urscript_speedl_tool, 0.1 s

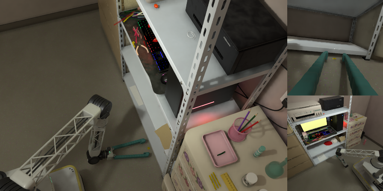R 48 2100 801, 95 20 25, 25 0 -97, 89. Camera 2138, 2 85 52, 100 -2 0

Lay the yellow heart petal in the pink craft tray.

speedl(in_tool([-0.004, 0.007, 0.005, 0.00, 0.00, 0.00]), a=5)
rq_move(168)
